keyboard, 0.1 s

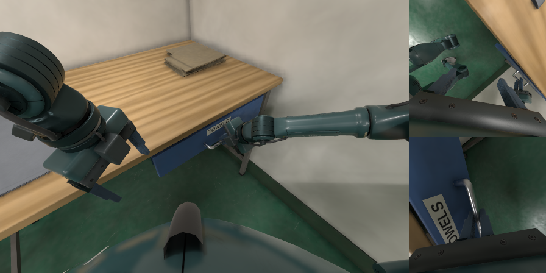R 72 467 433, -41 76 51, 48 65 -58, 12. L -146 279 176, 15 98 13, 34 -17 92, 90. Base. Head -5 46. Camera 1182, 0 72 69, 100 0 0

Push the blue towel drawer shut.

R> a1 w2 x12
